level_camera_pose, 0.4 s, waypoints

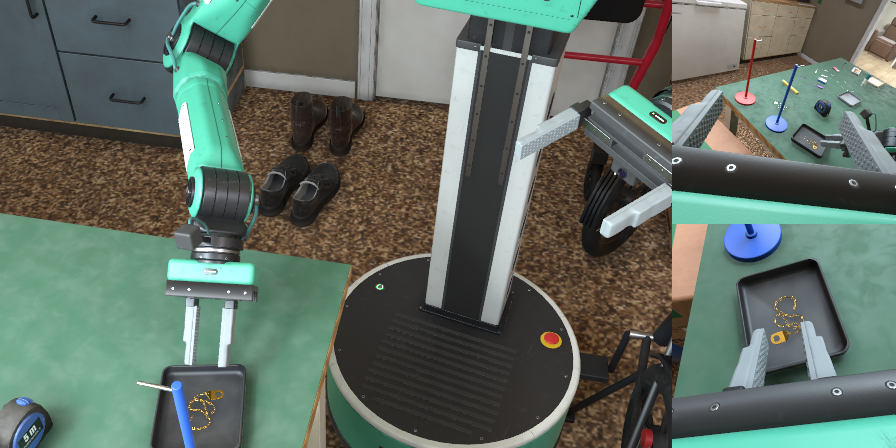R -160 776 608, -6 65 -76, -100 0 8, 32. L 224 455 565, -85 16 -50, -52 -9 85, 110. Camera 1631, 0 67 74, 100 0 0
R460694402494565424400500508032 L556614391415516450448491585110

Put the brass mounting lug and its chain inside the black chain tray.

R461677413493564424400500509032
